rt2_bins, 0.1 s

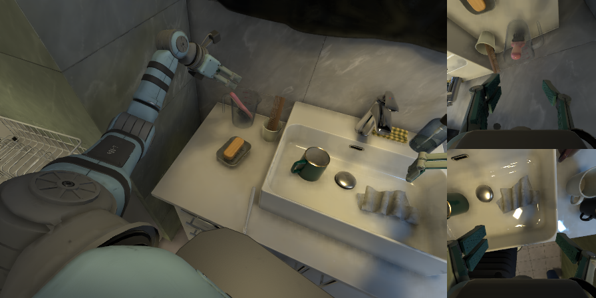R 553 -212 207, 0 0 -100, 0 -100 0, 120. L 597 411 234, 72 -17 -67, 27 96 4, 80. Camera 82 44 642, 50 37 -78, 59 -81 0

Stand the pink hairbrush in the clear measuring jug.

0 128 128 128 128 128 128 0 121 136 136 129 134 127 64
